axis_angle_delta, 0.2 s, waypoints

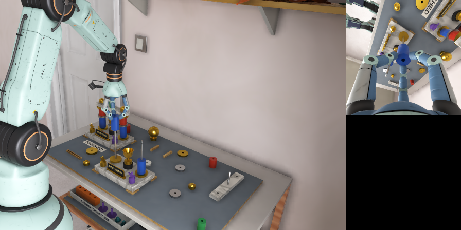R 398 92 251, 0 0 -100, 100 0 0, 27, tips 0 -22 146, 19 11 146, -18 10 146. Base. Camera -351 -727 754, 74 53 -41, 60 -80 6

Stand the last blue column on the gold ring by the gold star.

position: 0.0 0.0 -1.4; gripper: 1.2; thumb: 0.0 1.1 -0.5; index: -1.4 -0.8 -0.7; middle: 1.6 -0.9 -0.8
base: 0.0 0.0 0.0
